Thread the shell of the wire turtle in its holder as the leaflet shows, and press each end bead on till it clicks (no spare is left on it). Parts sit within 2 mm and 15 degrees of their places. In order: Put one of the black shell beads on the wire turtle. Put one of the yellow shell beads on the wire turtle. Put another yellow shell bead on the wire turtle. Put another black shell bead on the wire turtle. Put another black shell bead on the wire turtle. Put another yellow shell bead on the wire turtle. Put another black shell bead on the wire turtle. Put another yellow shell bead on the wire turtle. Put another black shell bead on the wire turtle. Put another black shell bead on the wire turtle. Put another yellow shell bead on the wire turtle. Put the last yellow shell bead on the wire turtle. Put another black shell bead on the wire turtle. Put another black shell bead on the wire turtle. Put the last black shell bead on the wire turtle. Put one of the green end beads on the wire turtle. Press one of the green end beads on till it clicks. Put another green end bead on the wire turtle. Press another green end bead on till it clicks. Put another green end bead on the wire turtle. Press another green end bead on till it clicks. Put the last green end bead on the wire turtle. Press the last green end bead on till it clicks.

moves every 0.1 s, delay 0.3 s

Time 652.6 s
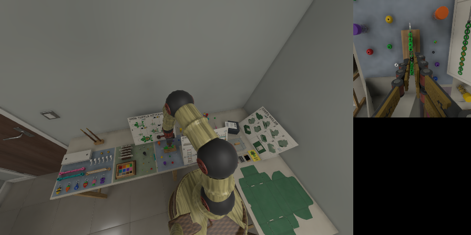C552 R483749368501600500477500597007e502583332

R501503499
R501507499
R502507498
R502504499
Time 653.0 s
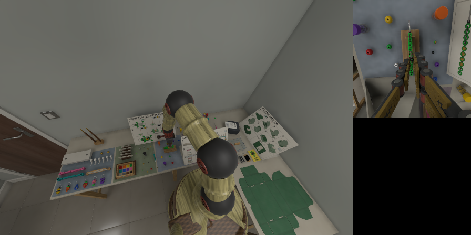C552 R484749368501600500477500597007e503583332

R502504498
R501505498
R501503499
hold
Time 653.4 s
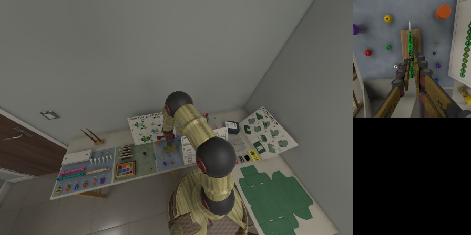C552 R484752367501600500477500597007e502585333

hold
hold
R501499499500501500509
hold
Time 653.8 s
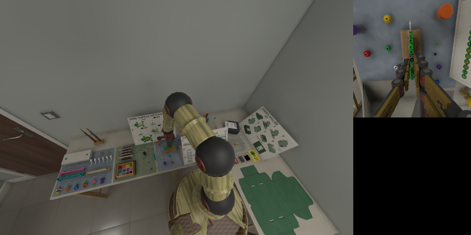C552 R484754367501600500477500597007e502587333

R501499499500500500500
hold
hold
hold
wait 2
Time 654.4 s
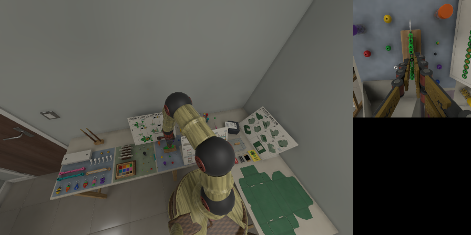C552 R484754367501600500478500597007e501587334

R501493500
R501485500
R495480494500497500500
R485482482500492500500
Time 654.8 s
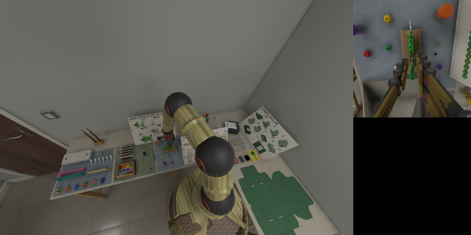C552 R484754367501600500478500598016e501587334

R475487471500488500500
R468491465500485500500
R464494460499482500500
R460497457499480500500
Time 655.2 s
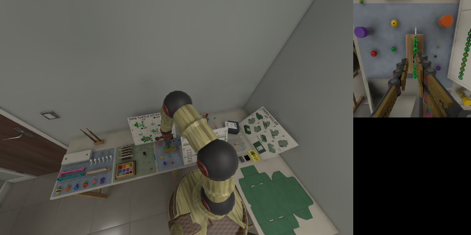C552 R479748363501600500471500596016e500582329

R459500454499479501500
R458504453499479501500
R459509454499479501500
R459515455499480501500
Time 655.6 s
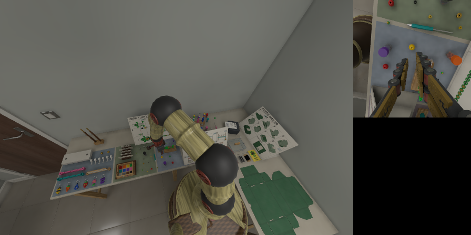C552 R464746347501600501448500585016e491579320

R463521458499482501500
R468528464499484501500
R476532473499487501500
R485534481499491501500
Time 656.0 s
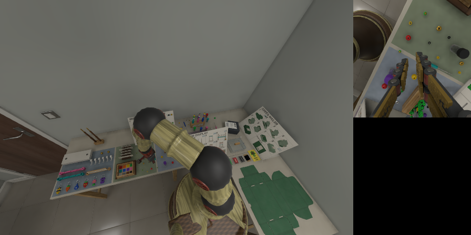C552 R447751329501600501426501567016e478582309

R492530489
R497523495500498501500
R500513499
R501505499
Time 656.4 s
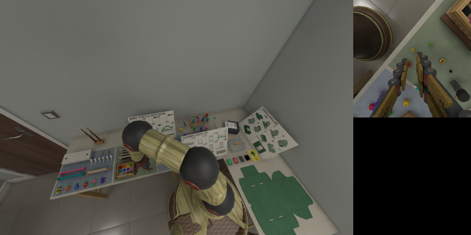C552 R439764319502600500416501554016e467593304

hold
hold
hold
R501505500
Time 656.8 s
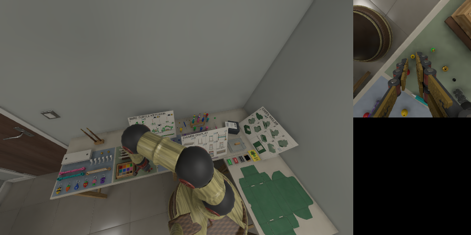C552 R438769318501600500415501553016e464599304

R501511500
R501512499
R501507499
R501503499
hold
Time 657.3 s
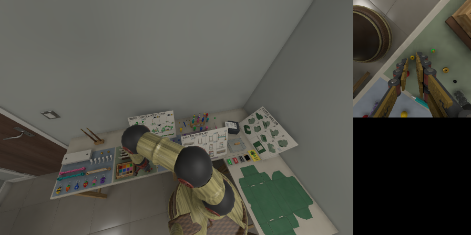C552 R437772319501600500415501553016e463602305

hold
R502501499500500500492
hold
hold
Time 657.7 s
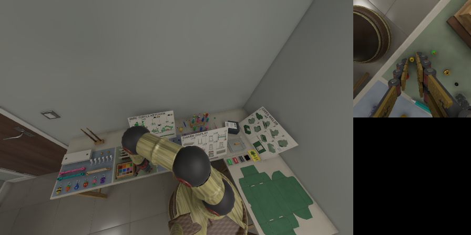C552 R437773319501600500415500553016e462603305

hold
hold
R502501499500500500493
hold
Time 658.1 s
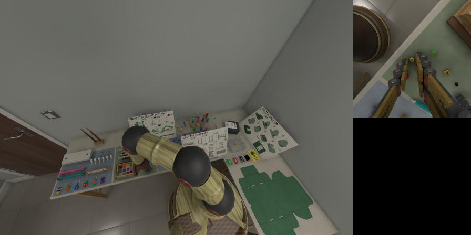C552 R437773319500600500415500553016e462603305

hold
hold
hold
R503488499
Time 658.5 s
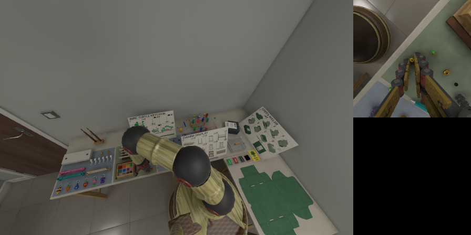C552 R437774319500600500415500553008e463604305

R505474501500501499500
R509459508500504500500
R516453515500507500500
R527453527500512500500
R535460537500517500500
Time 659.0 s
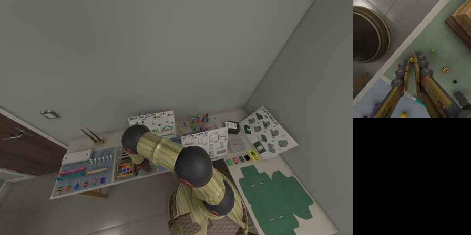C552 R438769319501600500416500554008e465599304

R543471545499520499500
R546481548499522499500
R548490550500523499500
R548496549501523499500
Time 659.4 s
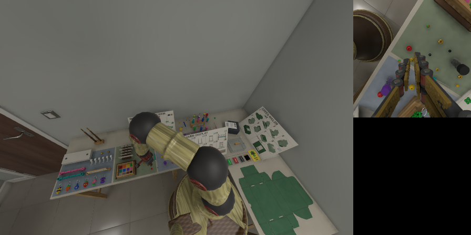C552 R447752329500600500425500566008e476584309

R546500546501521499500
R543501542501519499500
R538502537501517499500
R532502532501515499500
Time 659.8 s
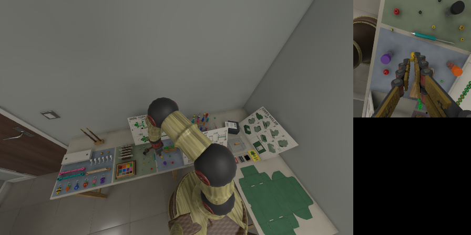C552 R465747348500600499449501586008e490580320

R524502524501511499500
R516501515501508499500
R508499508
hold
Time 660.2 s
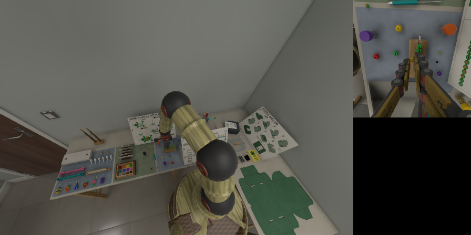C552 R479748363500600499471501596008e500582329

hold
R502499499
hold
hold
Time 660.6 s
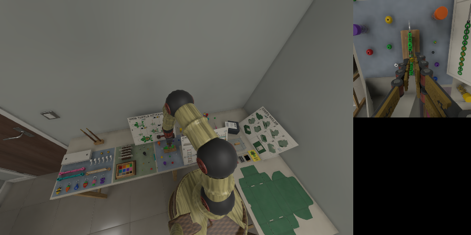C552 R483749368500600500478500597008e502583332

R501503499
R502507498
R502508497
R502505497
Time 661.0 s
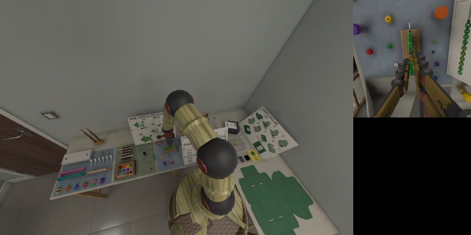C552 R484749368501600500478500597008e502583332

R501504498
R501504499
R501503500
hold
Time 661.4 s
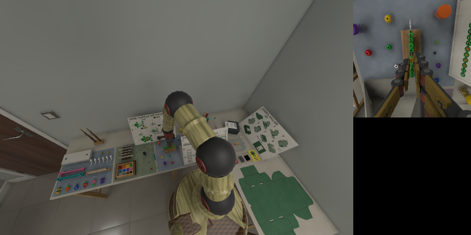C552 R484752367501600500478500597008e502585333

hold
hold
R501498499500500500508
hold
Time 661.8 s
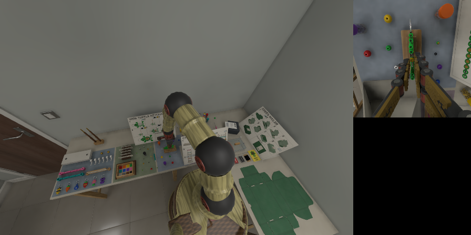C552 R484754367501600500478500597008e501587334

hold
hold
hold
hold
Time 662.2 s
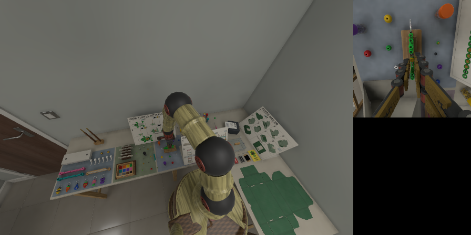C552 R484754367501600500478500597008e501587334

hold
hold
R502494499
R502486499
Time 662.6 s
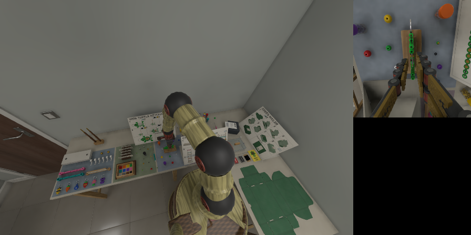C552 R484754367501600500478500597016e501587334

R505481508500499500500
R511482522500496500500
R519489535500494500500
R527496542500492500500
R536503542500491500500
